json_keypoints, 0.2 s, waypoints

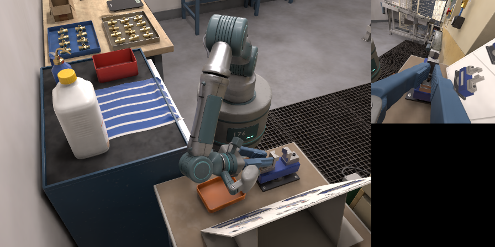R 510 -70 106, -13 94 -30, 99 14 0, 8. Base. Camera 1045 -416 841, -71 12 -69, 19 98 -2
{"arm": {"points": [526.2, -183.1, 142.3, 496.1, -71.8, 106.2, 524.1, -67.8, 106.3]}, "base": [0.0, 0.0, 0.000]}

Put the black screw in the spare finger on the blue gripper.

{"arm": {"points": [526.2, -183.1, 137.1, 500.2, -71.3, 100.9, 520.0, -68.4, 101.0]}}
